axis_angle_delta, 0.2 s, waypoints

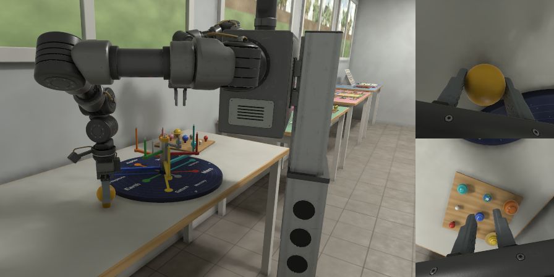R 481 -401 232, 0 0 -100, 87 49 0, 26. L 462 230 40, 0 0 -100, 60 -80 0, 54. Base. Camera -93 995 469, 29 -92 -26, -95 -30 3

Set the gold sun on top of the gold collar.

right position: 0.0 0.0 0.0
left position: -0.1 -0.4 1.6; rotation: 0.00 0.01 1.00 1.2; gripper: 4.1
